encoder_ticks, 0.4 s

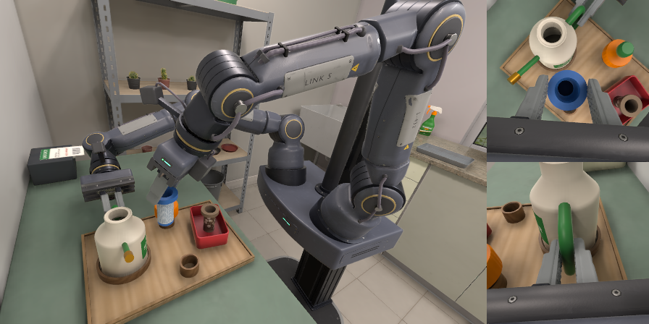R joints 7 77 22 38 26 79 75, 642 14 78, -16 91 -37, 99 17 0, 13. L joints -38 26 -39 88 18 53 129, 548 128 220, 33 -32 -89, -70 -72 0, 44. Torso joints 506. Base. Camera 587 490 471, -41 -79 -46, -91 40 13
2125,2919,2299,2477,2345,2947,2903,13,1610,2341,1606,3052,2251,2646,3517,44,506,0,0,2048

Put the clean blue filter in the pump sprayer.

2125,2918,2299,2478,2345,2947,2904,7,1661,2467,1636,2844,2293,2731,3550,40,506,0,0,2048
